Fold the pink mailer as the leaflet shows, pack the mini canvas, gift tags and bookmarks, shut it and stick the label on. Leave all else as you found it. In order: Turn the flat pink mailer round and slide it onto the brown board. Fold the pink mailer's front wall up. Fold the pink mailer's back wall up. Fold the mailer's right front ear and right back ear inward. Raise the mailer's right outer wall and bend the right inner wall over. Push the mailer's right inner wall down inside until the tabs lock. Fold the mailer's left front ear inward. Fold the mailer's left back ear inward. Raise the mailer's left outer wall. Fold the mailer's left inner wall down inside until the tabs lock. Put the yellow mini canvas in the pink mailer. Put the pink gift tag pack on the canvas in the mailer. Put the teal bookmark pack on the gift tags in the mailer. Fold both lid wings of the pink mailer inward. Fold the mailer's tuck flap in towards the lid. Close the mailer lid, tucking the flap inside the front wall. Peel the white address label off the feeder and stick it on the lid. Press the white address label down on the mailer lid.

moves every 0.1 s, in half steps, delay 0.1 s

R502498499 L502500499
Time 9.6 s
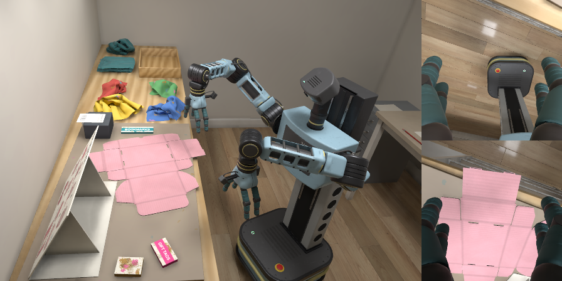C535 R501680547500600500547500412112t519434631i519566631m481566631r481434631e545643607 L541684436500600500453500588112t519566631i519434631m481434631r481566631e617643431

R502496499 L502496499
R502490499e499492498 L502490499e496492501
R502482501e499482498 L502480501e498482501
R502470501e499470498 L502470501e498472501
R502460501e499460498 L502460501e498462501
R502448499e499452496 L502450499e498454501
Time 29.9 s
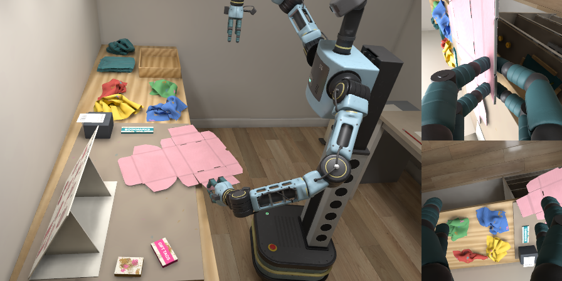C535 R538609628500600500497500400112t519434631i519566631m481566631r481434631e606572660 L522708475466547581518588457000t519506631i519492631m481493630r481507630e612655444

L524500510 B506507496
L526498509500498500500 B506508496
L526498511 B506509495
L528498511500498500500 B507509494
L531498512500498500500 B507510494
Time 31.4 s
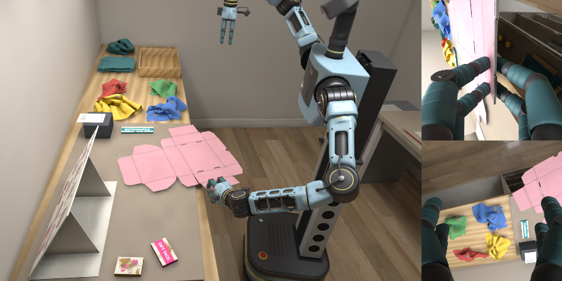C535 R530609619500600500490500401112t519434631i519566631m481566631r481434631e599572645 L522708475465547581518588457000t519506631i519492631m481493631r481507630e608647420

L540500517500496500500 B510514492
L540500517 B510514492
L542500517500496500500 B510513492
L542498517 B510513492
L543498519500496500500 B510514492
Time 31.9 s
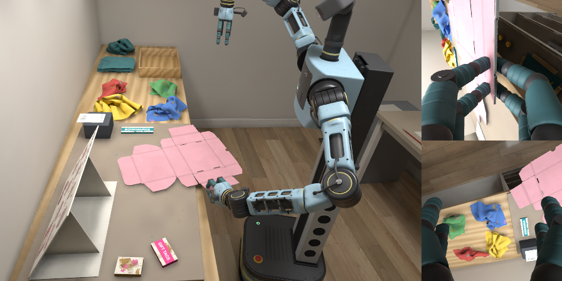C535 R526609615500600500487500401112t519434631i519566631m481566631r481434631e596572640 L522708475466547581518588457000t519506631i519492631m481493631r481507630e605644412

L540498517 B510514492
L542498517500496500500e521482492 B510514492
L542498517 B511514492
L542498517500496500500 B511514492
L540500517 B510514492
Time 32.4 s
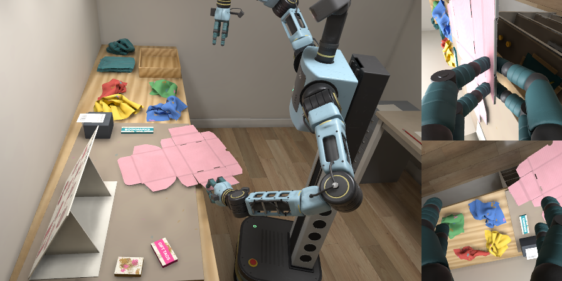C535 R522609612500600500484500401112t519434631i519566631m481566631r481434631e593572634 L522708475466547581518588457000t519506631i519492631m481493631r481507630e599641404

L542498517502496499500 B510513492
L542498517500496500500 B510513492
L543498519499496498500 B510514493
L540500517500496500500 B510514493
L540500515 B510513492
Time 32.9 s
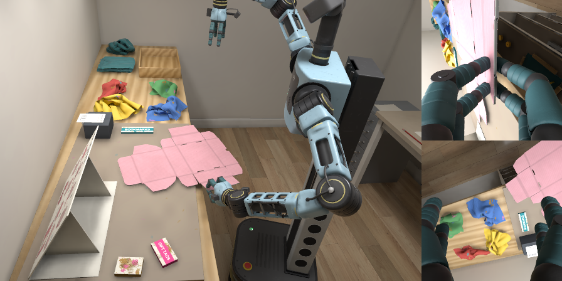C535 R518609608500600500481500402112t519434631i519566631m481566631r481434631e589572628 L522708475466547581518588457000t519506631i519492631m481493631r481507630e595639398

L538498516500496500500 B510513492
L538498516e518490499 B509513493
L538498516e518490499 B509512493
L537500514500496500500e519492501 B509512493
L537498514 B509512493
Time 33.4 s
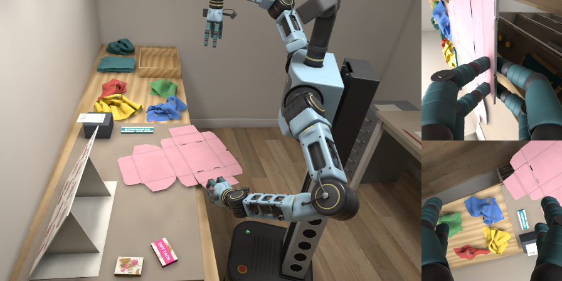C535 R514609606500600500478500402112t519434631i519566631m481566631r481434631e587572624 L522708475466547581518588457000t519506631i519492631m481493631r481507630e592638394

L536498515 B508511494
L535498513500498500500 B508511494
L533500513500496500500 B508511494
L531500514 B508510494
L531500512 B507509494
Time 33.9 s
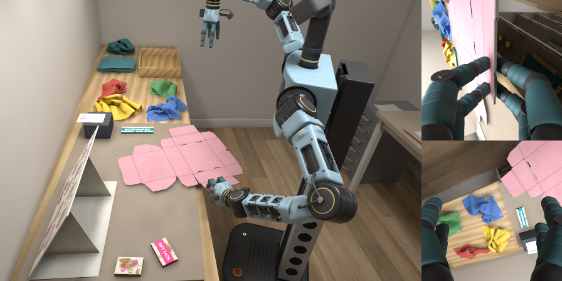C535 R511609603500600500476500403112t519434631i519566631m481566631r481434631e584572620 L522708475466547581518588457000t519506631i519492631m481493631r481507630e588637390

L529498512500498500500 B507509494
L529498512 B507509495
L526498511500498500500 B506509495
L526500509500498500500 B505508496
L525500507 B505507496
